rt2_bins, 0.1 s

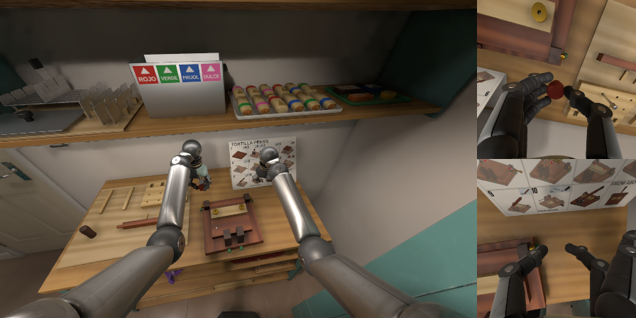R 700 -133 173, 30 -4 -95, 14 -99 8, 27, tips 0 -23 145, 23 101 130, 0 22 147, -23 101 131. L 653 189 180, -1 0 -100, -34 94 1, 24, tips 0 20 145, 23 -14 145, 0 -21 148, -23 -15 146. Base. Head 0 41. Camera 141 0 810, 75 0 -66, 0 -100 0

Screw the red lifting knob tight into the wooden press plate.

0 128 128 128 128 128 128 200 128 128 128 128 128 128 128 128 128 128 128 128 129 123 128 128 128 131 239 128 125 127 128 130 128 128 129 128 128 130 128 128 128 128 128 128
